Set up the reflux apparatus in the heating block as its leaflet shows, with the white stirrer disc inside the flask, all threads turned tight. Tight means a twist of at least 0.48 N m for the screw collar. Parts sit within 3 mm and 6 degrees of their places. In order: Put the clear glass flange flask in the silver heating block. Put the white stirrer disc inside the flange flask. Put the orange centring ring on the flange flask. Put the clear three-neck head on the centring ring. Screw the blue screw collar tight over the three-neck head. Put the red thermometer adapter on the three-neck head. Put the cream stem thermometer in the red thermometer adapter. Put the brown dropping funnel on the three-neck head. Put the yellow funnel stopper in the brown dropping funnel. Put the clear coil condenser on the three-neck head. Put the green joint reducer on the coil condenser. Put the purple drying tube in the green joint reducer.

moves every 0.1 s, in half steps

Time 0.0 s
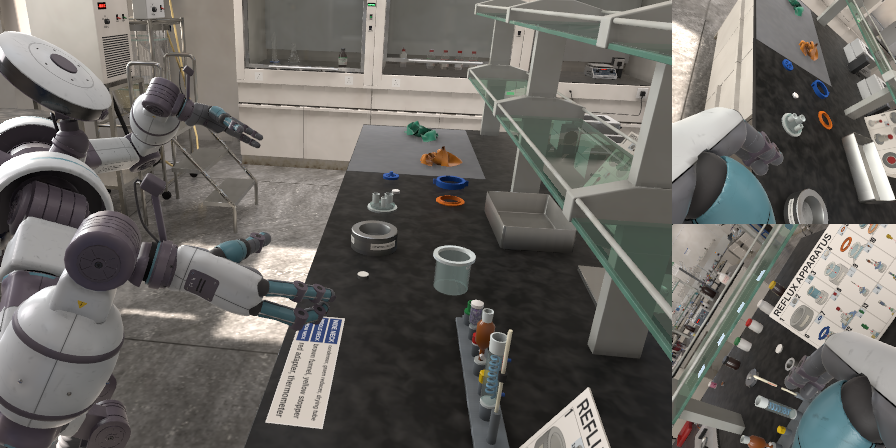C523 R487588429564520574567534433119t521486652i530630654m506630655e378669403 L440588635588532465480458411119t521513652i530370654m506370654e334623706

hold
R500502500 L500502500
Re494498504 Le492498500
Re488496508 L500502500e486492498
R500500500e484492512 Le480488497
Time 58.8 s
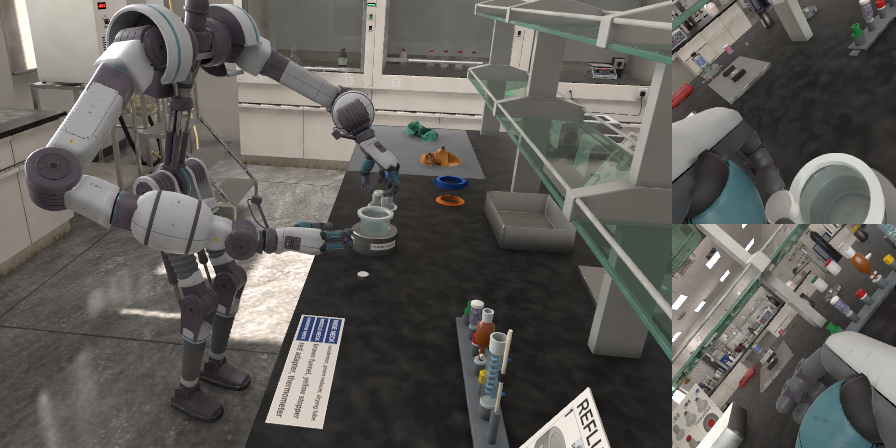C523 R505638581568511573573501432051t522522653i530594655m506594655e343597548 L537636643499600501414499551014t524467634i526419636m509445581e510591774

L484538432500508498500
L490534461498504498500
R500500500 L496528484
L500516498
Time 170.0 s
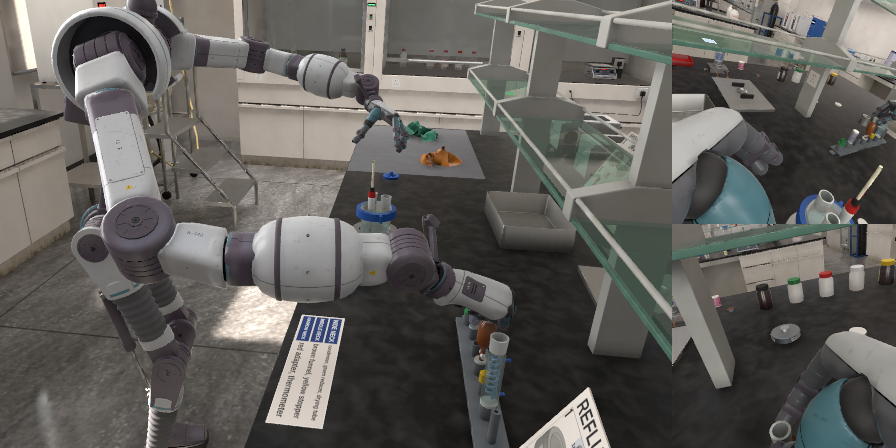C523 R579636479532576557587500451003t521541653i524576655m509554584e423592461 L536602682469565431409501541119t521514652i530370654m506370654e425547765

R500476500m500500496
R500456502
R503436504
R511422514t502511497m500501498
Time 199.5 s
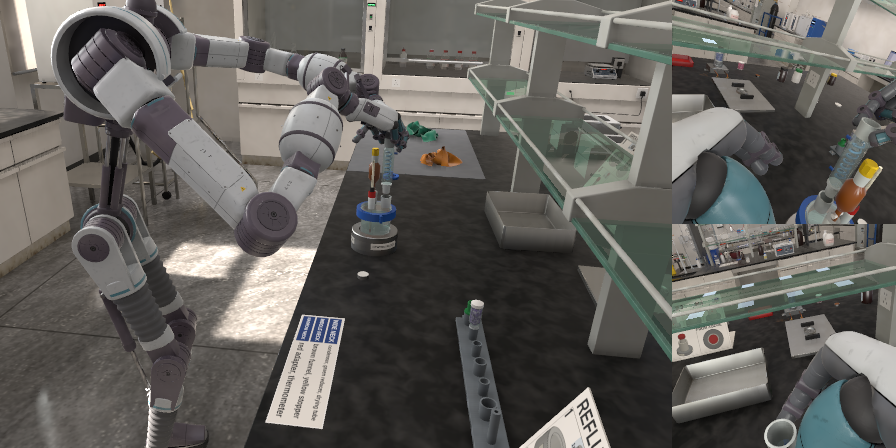C523 R541589634532575558587500451013t521533653i523577655m509555579e466611524 L536601681469565431409501541119t521514652i530370654m506370654e425547765

hold
hold
hold
hold
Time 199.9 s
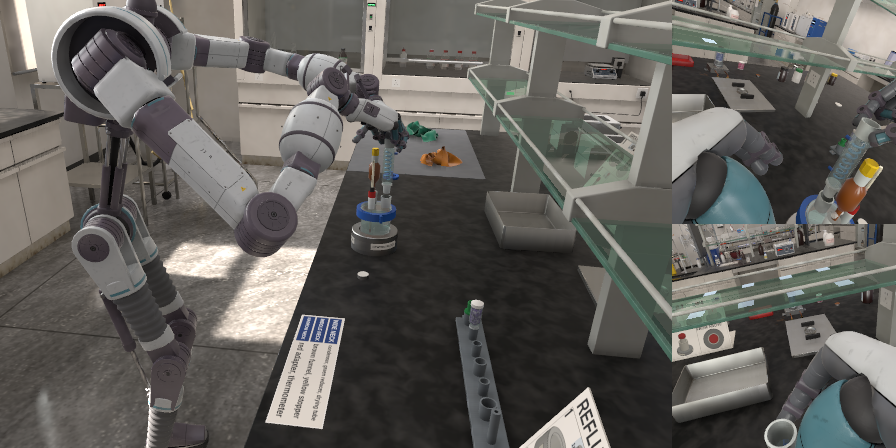C523 R541589634532575558587500451013t521533653i523577655m509555579e466611524 L536602682469565430409501541119t521514652i530370654m506370654e425547765

R500502498
R502506498
R502510498
R502512498
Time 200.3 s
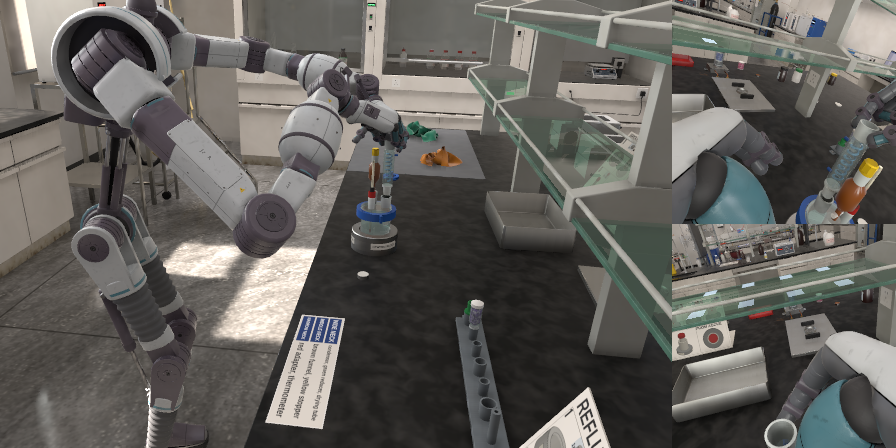C523 R541591633532575558587500451013t521533653i523577655m509555579e465611523 L536602682469565431409501541119t521514652i530370654m506370654e425547765

R500512500
R500512500
R500512500
R500512500
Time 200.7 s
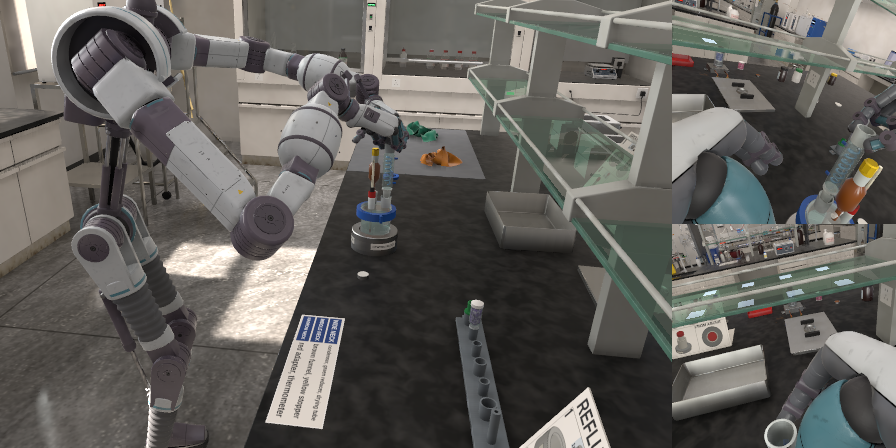C523 R541593633532575558587501451013t521533653i523577655m509555579e464613523 L536602682469565431409501541119t521514652i530370654m506370654e425547765

R500512500
R500512500
R500512500
R498512500
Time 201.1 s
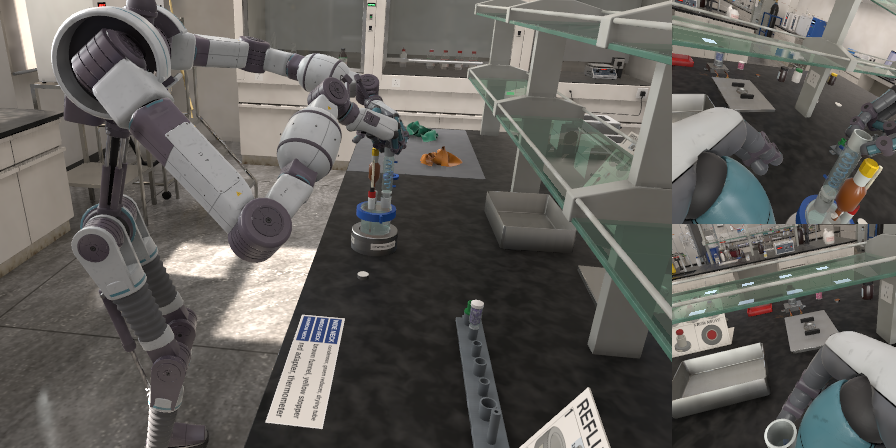C523 R541595634532575558587501451013t521533653i523577655m509555579e463614523 L536602682469565431409501541119t521514652i530370654m506370654e425547765

R498512498
R500512498
R500512500
R500510500
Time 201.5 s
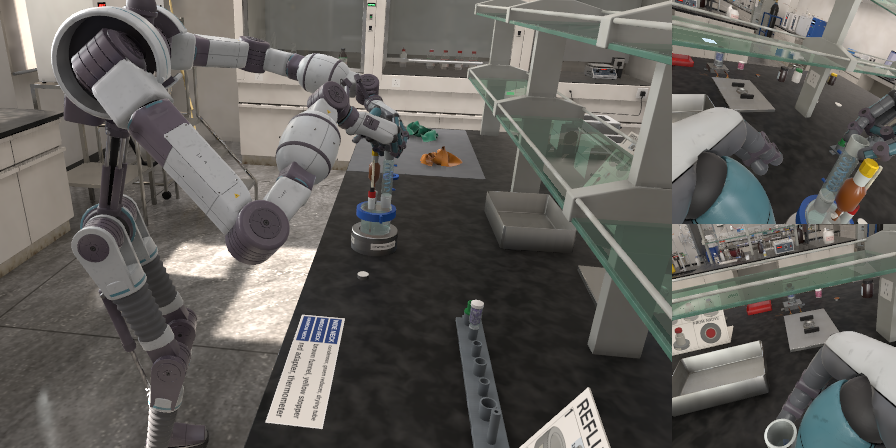C523 R541598633532575558587501451013t521533653i524577655m509555579e461615522 L536602682469565431409501541119t521514652i530370654m506370654e425547765

R500508500
R500506500
hold
R500500500
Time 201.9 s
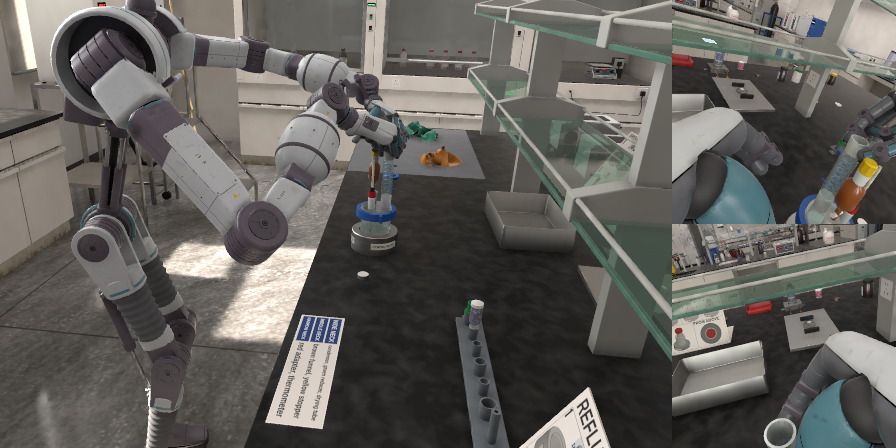C523 R541598633532575558587500451013t522533653i524577655m509555579e461615522 L536602682469565431409501541119t521514652i530370654m506370654e425547765

hold
R502500502
hold
hold
hold
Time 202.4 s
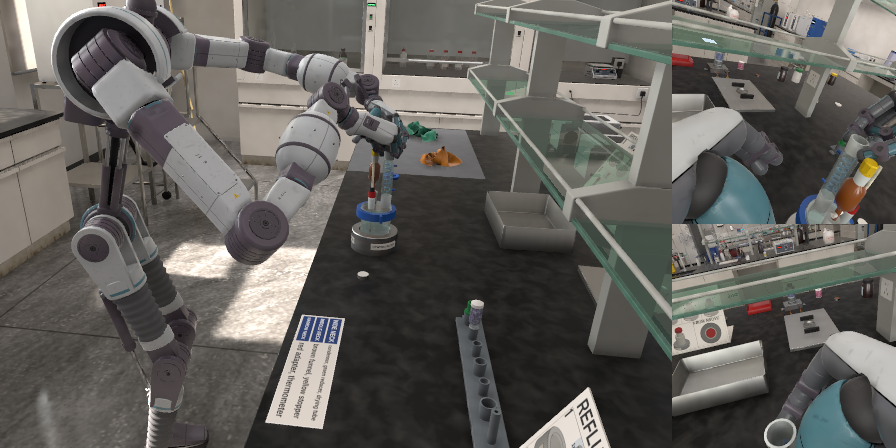C523 R541598633532575558587500451013t522533653i524577655m509555579e461615522 L536602682469565431409501541119t521514652i530370654m506370654e425547765

R500500500t501507499i501493499
R500498500t501500500i500499500
Rt500499500i500501500
R500498500
R497490496t500500499i500501500
R496478491t500499500
R497464476t500495500i499505499m500500501
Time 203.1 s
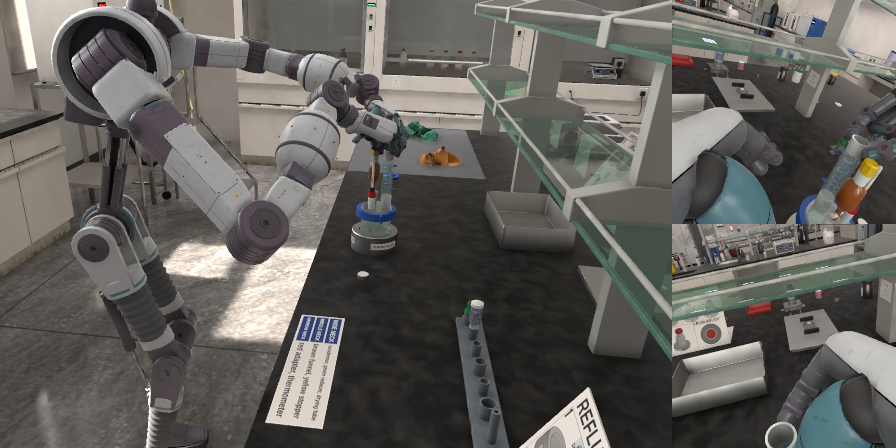C523 R541597633532575558587500451016t522530653i523579655m509555579e462615522 L536602682469565431409501541119t521514652i530370654m506370654e425547765

R500460457t500492500i498512499m500499506
R513478430498498502500t500490500i498514499m500499505e493480442
R528508407496498503500i499511500m500499509e477480417
R543532386495496503500t500497500m500500508e462482400
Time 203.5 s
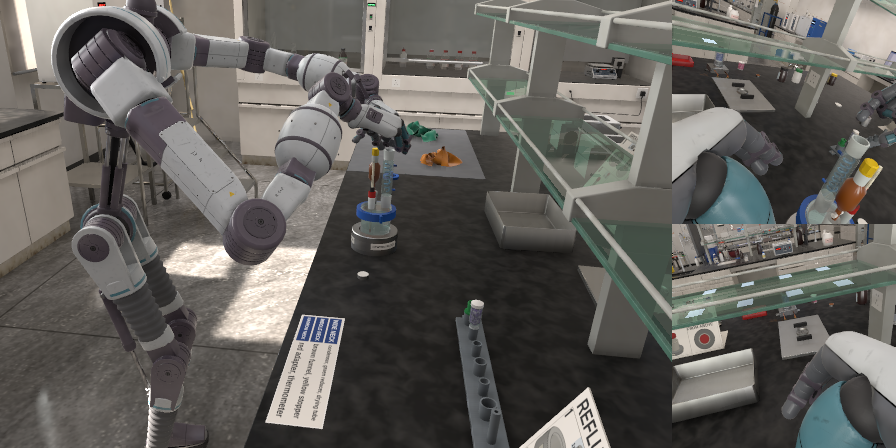C523 R543592620531576557587500452032t521520653i522593654m509554586e460611512 L536602682469565430409501541119t521514652i530370654m506370654e425547765

R547542378495496503500t500501500e453482397
R549542376495494503500m500501503e452476400
R547542377495494503500e451470406
R547546377493494504500m500500501e452468414
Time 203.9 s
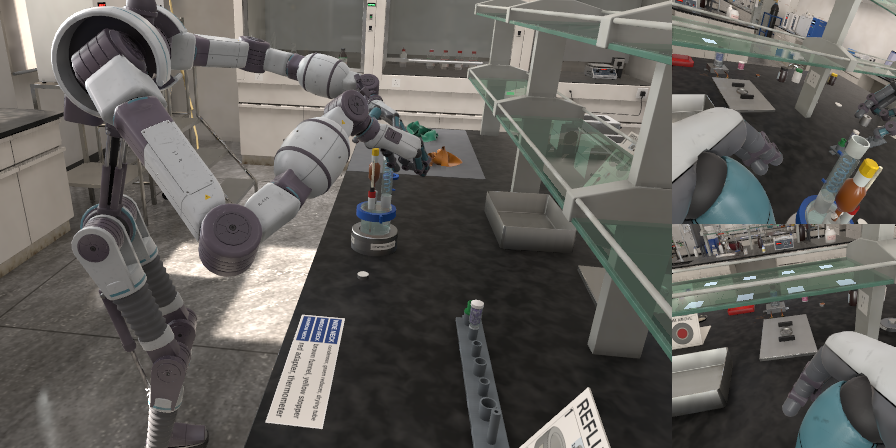C523 R551599599528579555589501454033t522521653i522595655m509554592e451606492 L536602681469565431409501541119t521514652i530370654m506370654e425547765

R545552379493494504500e456468421
R546554383493494504500e460470431
R545556387493494504500e464472442
R546552391494494501500e468472451
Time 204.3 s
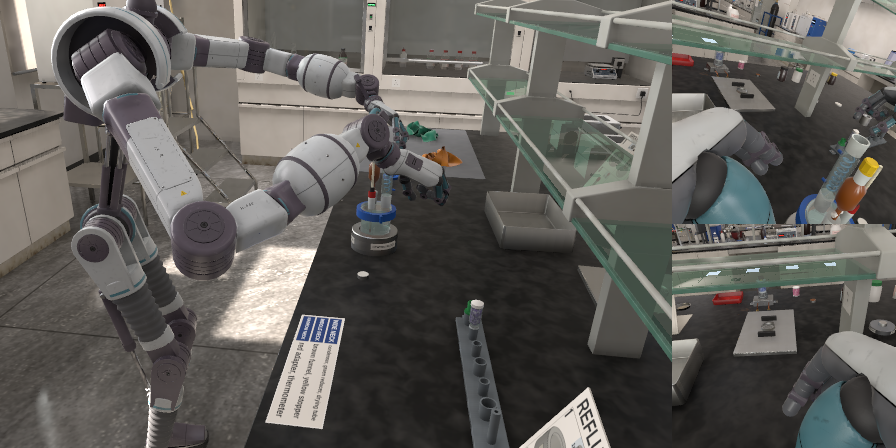C523 R561611572523583552591501459033t522521653i522595655m509554593e443600478 L536602682469565431409501541119t521514652i530370654m506370654e425547765

R542556392494494501500e469474457
R540560392495496503500e474478462
R542558392495496503500e480478469
R540562394494496501500e483482477
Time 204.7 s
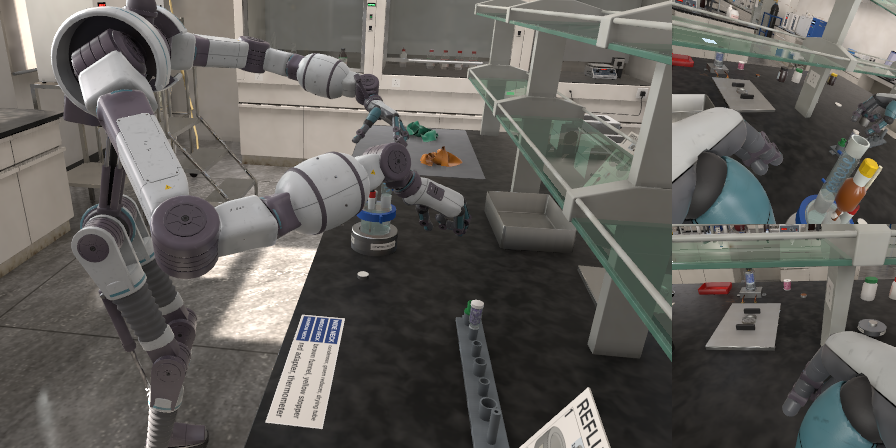C523 R569621553519585550593501462033t522521653i522595655m509554593e438595471 L536602682469565430409501541119t521514652i530370654m506370654e425547765

R541562396494496501500e488484482
R539566397494498501500e493488487
R539562398496498501500
R535554411496498501500
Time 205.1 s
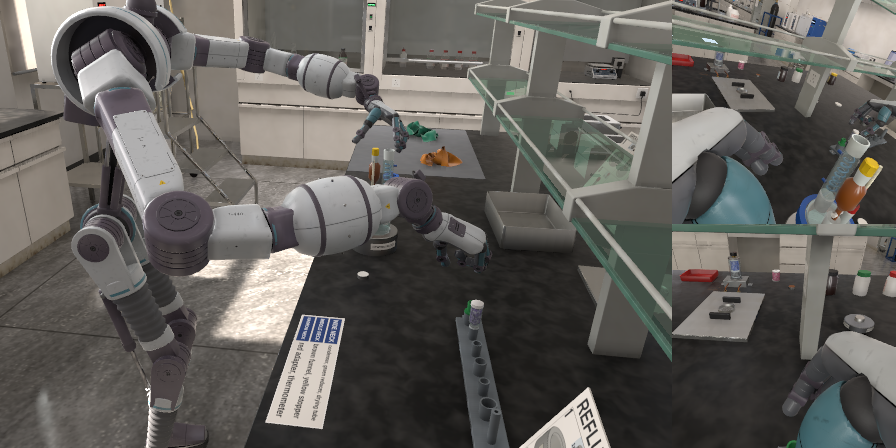C523 R577636529516587547594501465033t522521653i522595655m509554593e436592468 L536602682469565431409501541119t521514652i530370654m506370654e425547765

R528544427
R519532451498500498500
R513518471498500498500
R506506487
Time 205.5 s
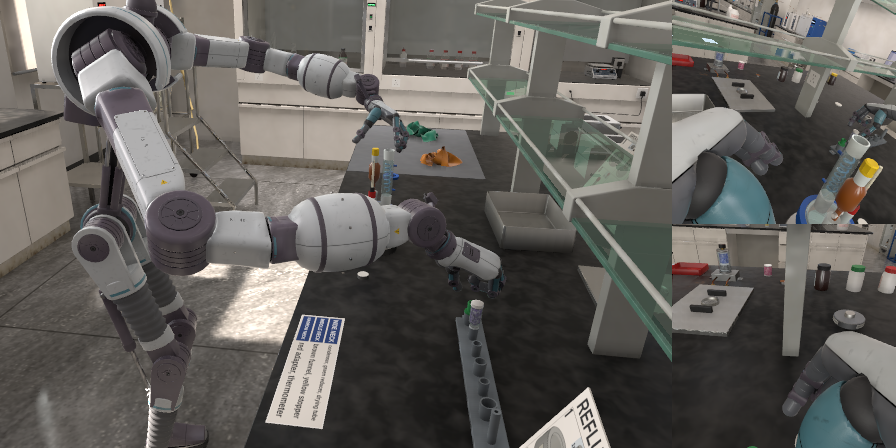C523 R582643517516588546594501466033t522521653i522595655m509554593e437592468 L536602682469565431409501541119t521514652i530370654m506370654e425547765

R501502496
hold
hold
hold
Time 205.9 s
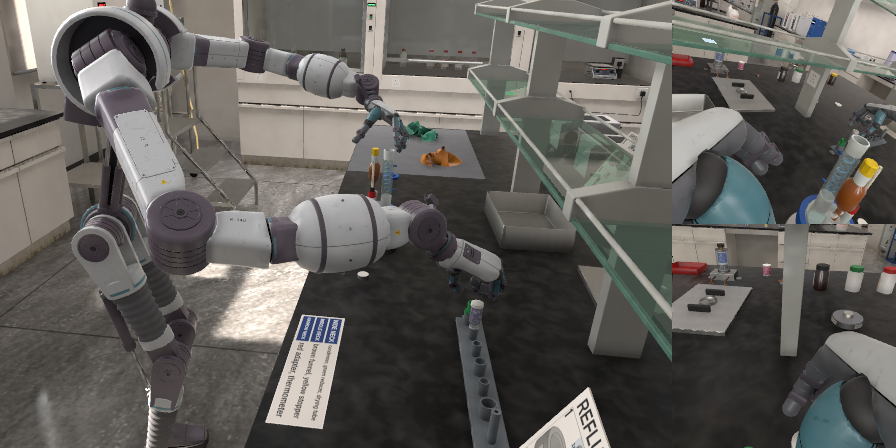C523 R582643517516588545594500466033t522521653i522595655m509554593e437592468 L536602682469565431409501541119t521514652i530370654m506370654e425547765

R503508505t500503500i500497500
R505518513t500505500i500495500
R507534523
R508546531t500504500i501495500
